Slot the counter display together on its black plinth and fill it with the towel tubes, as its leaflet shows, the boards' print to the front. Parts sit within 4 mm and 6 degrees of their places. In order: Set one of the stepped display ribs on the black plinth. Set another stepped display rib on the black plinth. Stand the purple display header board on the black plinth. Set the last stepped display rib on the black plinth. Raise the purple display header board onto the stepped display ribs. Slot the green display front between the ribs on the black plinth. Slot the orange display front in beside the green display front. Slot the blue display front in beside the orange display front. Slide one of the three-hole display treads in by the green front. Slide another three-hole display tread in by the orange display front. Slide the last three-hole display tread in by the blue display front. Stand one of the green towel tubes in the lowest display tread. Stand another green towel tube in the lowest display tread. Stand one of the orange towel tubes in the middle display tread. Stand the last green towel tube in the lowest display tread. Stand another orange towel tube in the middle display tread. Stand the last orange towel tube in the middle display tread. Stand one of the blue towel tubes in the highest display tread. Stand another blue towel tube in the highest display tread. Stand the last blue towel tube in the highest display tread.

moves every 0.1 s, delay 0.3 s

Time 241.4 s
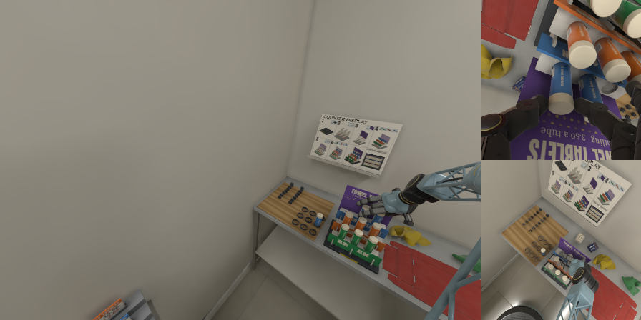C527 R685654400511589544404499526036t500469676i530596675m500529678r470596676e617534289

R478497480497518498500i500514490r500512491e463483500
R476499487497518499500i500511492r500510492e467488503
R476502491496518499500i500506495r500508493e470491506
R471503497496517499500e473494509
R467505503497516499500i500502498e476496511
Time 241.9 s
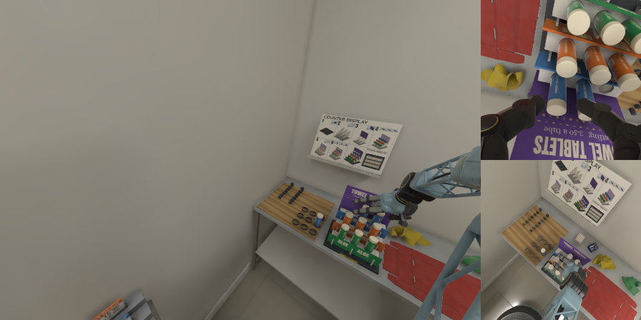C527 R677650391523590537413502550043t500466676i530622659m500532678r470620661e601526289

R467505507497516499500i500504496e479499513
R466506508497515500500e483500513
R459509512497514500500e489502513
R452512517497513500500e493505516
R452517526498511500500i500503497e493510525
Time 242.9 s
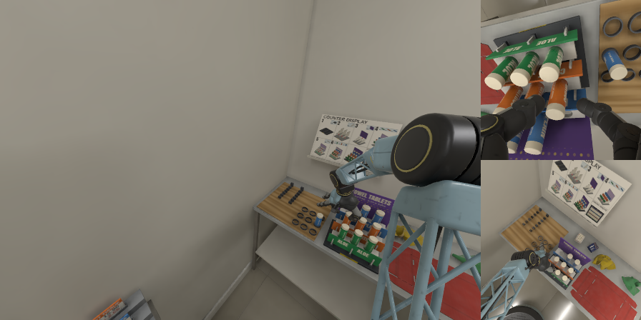C527 R636663409537592513447509584043t500466676i530621660m500532678r470624657e585531311

R487535536500501500500
R494529519
R498518506
R500507501
R500501500501500500500
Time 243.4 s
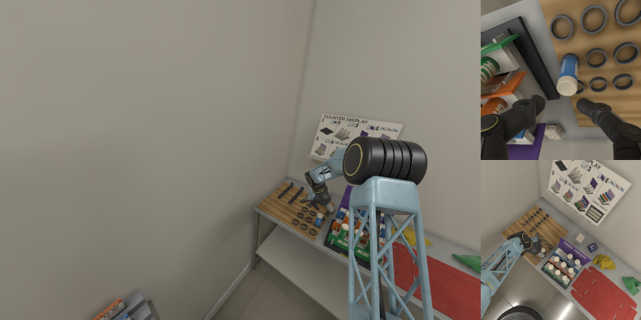C527 R626682430537592509451511587043t500466676i530625657m500532678r470624657e583548333

hold
hold
R501505500
R502510500
R501512500
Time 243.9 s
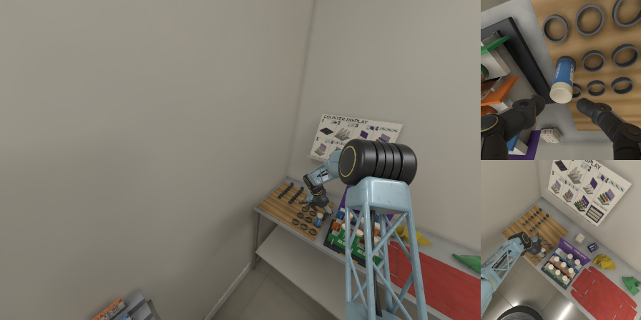C527 R626683430538592510451510587043t500466676i530625657m500532678r470624657e583548334

R500510500t500502500m500499500
R500509500t500505500m500495500
R500508500t500508500m500492500
R500505500t500505500m500490500
Rt500505500m500496500
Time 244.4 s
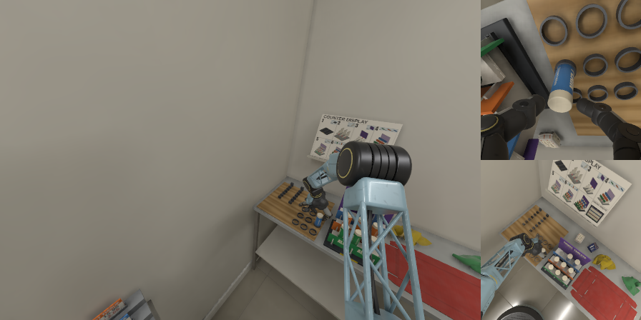C527 R627689431538592510451510587040t500468676i530625657m500531678r470624657e583551337

Rt500502499i500499501m500498499
Rt500506498i500495505m500493497r500495504
R501499499t500509497i500493506m500487495r500493506
R501490499t500509497i500493506m500486495r500492506
R500477500t500510497i500492506m500486496r500492506
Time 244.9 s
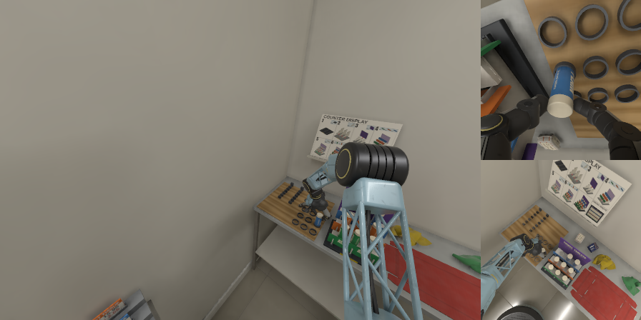C527 R627690431538592510451510587031t500472676i530624658m500526678r470623658e583552337

R501459500i500492506r500492506
R503446500500499500500i500492506r500492505
R507437498i500492505r500492505e506476472
R513435496500499500500i500492505r500492505e507478471
R522440493500498500500i500494504r500492505
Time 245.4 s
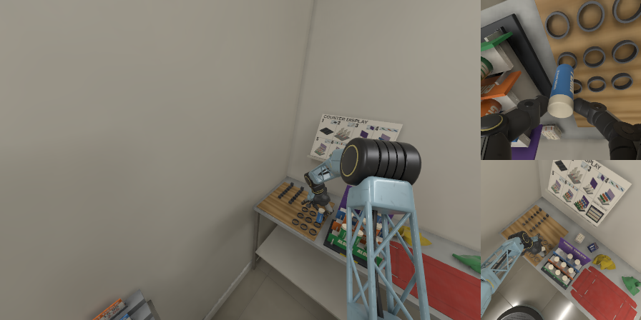C527 R627674430538592510451510586029t500473675i530612667m500525678r470611668e583545330

R531448489499498500500i500494503r500492504
R542464486499498500500i500496502r500493504
R548482485r500494503
R550501486500499500500i500497501
R547514489500498500500
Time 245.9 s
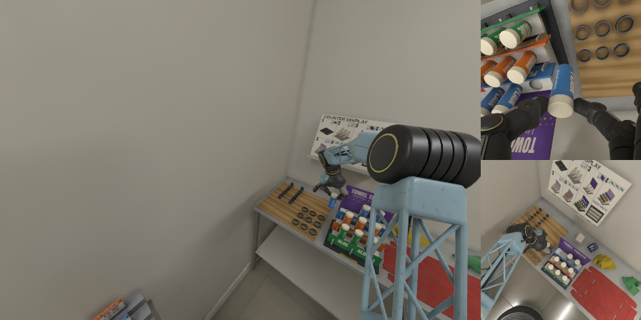C527 R641645426537592511448511584029t500473675i530601674m500526678r470599674e588535316

R533520494i500496501
R515520497i500496502
R502511499
hold
R500500500
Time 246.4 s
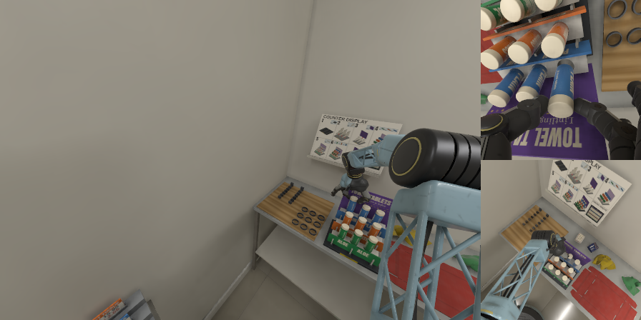C527 R661651420537592512446511583029t500473675i530596675m500526678r470595676e597538315

hold
R500500500
hold
R500500499501500501500
R500501498503500502500
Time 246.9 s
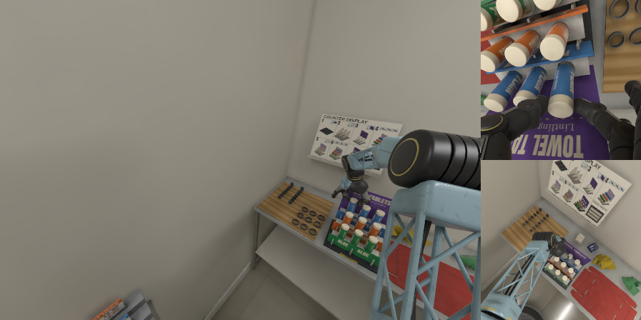C527 R661652421537592512446511583029t500473675i530594677m500526678r470595676e597538315

R501501498503500502500
R501501499
R499502500
R499504500
R500504500
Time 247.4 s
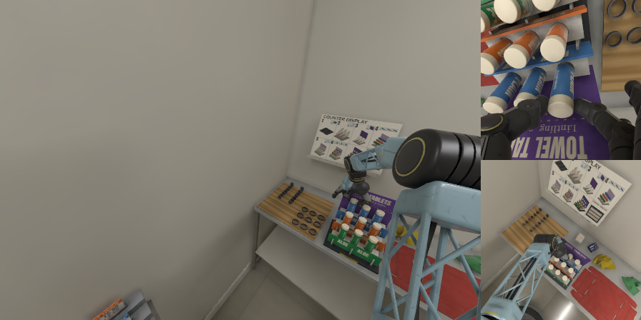C527 R661652420535592515446507584029t500473675i530594677m500526678r470595676e598537314

R500503500
R500502500
hold
hold
hold
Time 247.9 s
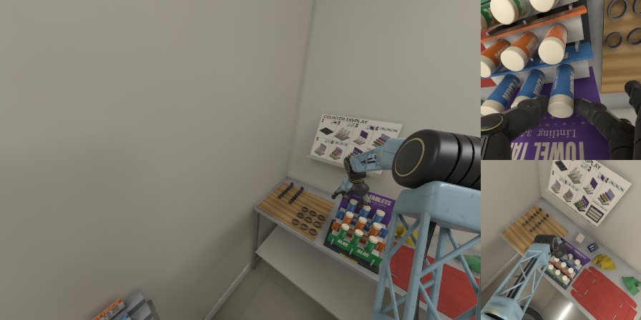C527 R661654420535592515446507584029t500473675i530594677m500526678r470595676e598538314

hold
R499502500t500504499m500493498
R499504500t500500501m500499500
R500503500t500499500m500501500
hold
R500500500t500499499m500501499
Rm500501500
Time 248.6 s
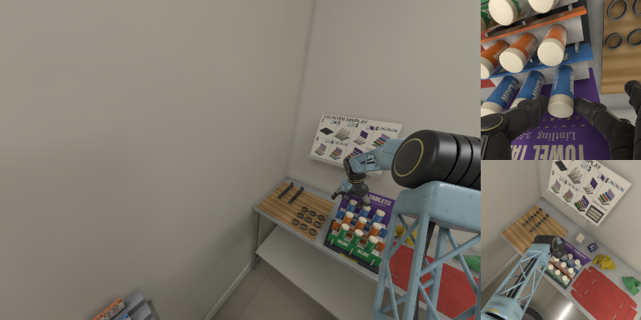C527 R661655420535592515446507584032t500472676i530594677m500527678r470595676e598538315

Rt500498500m500501500
Rt500499500
R500495499
R500485500
R493480499t500499500i500511494r500511494
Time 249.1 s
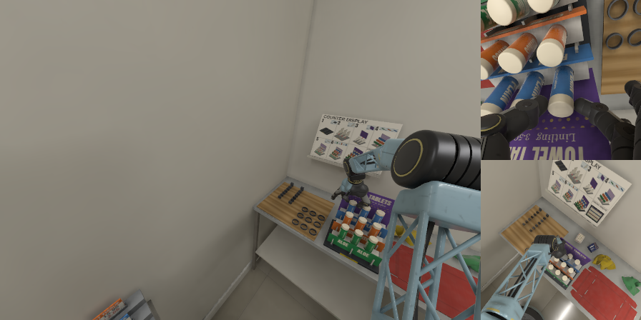C527 R661655420535592515446507584035t500470675i530594677m500528678r470595676e598538315

R479483498499500500500i500517491m500501500r500517491
R473482496t500496500i500519489m500504500r500520488
R478475493t500493500i500516489m500507500r500516489
R488462488t500490500i500512491m500510500r500512491
R497449484t500488500i500509492m500511500r500508493
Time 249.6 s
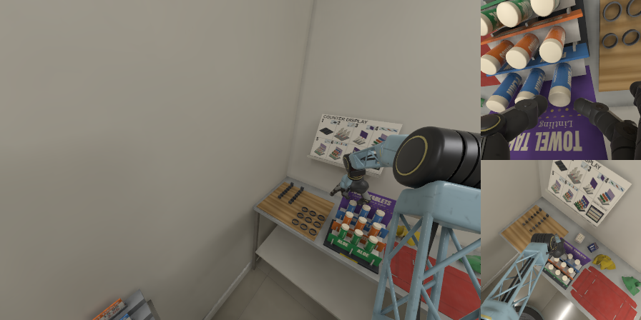C527 R655648420535593515445507583036t500469675i530607670m500529678r470608670e593534311

R501449481t500489500m500510500r500505496
R502460482i500503497m500507500
R501477487500500501500
R500491495i500505496
Ri500505496
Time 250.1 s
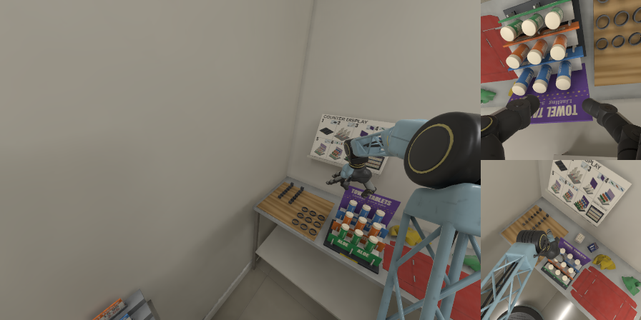C527 R651625412535592515445507583064t500456676i530620661m500543678r470624658e587525298

Ri500503497
R500500500
Ri500502498
hold
hold
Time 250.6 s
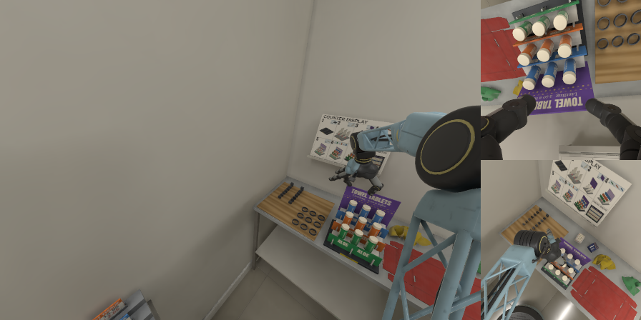C527 R651621409534593515445507583069t500453676i530623659m500545678r470624657e587524296

hold
hold
hold
hold
hold
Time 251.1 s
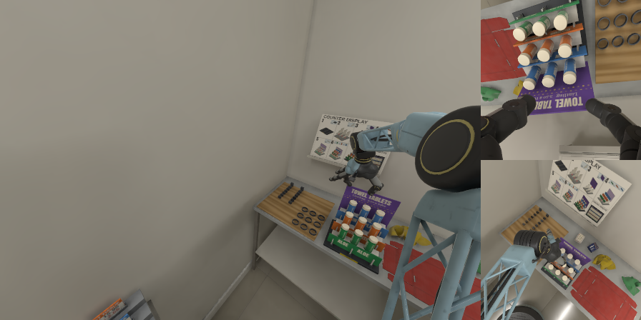C527 R651621409534593515445507583069t500453676i530623659m500545678r470624657e587524296

hold
hold
hold
hold
hold
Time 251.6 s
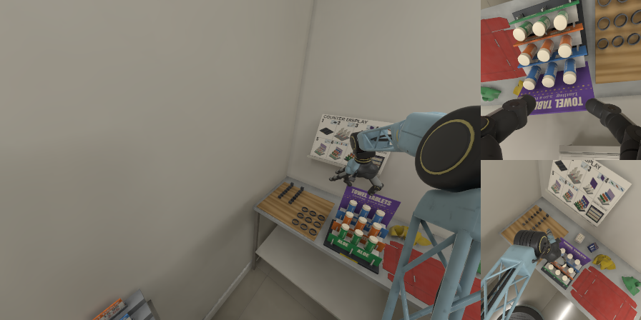C527 R651621409534593515445507583069t500453676i530623659m500545678r470624657e587524296

done
